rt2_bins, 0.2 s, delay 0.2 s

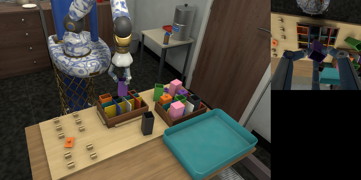R 464 92 222, 1 0 -100, 40 92 0, 34, tips 0 -23 146, 22 12 146, -23 13 146. Base. Camera 1154 -259 758, -67 42 -61, 49 87 6

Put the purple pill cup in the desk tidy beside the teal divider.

0 121 134 114 128 127 144 222 128 128 128 128 128 128 128 128 128 128 128 128
